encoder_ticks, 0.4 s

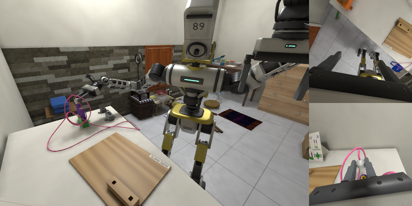R joints 138 140 -115 107 -84 40 -37, 344 -599 189, 96 -9 -26, -9 -100 -1, 25. L joints 154 40 -127 88 -46 103 -143, 396 244 408, 0 0 -100, 0 -100 0, 110. Torso joints 376. Base. Camera 822 120 526, -82 -38 -43, -43 90 2
3613,3638,738,3267,1096,2507,1630,25,3797,2501,607,3044,1528,3219,423,110,376,0,0,2048

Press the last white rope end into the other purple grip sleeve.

3586,3645,697,3246,1153,2446,1554,0,3796,2502,607,3047,1527,3217,424,110,377,0,0,2048
